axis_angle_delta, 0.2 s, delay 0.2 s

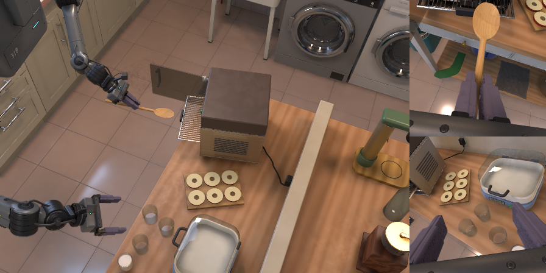R 467 -343 303, 69 46 -56, 47 -87 -13, 94. L 312 221 154, 72 0 -69, -1 -100 -1, 11. Base. Camera 835 -850 1534, -11 58 -81, 97 24 3

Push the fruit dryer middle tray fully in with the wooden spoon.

right position: 0.0 0.0 0.0
left position: 0.4 1.7 -5.0; rotation: -0.07 0.02 1.00 6.5; gripper: 0.0
base: 0.0 0.0 0.0
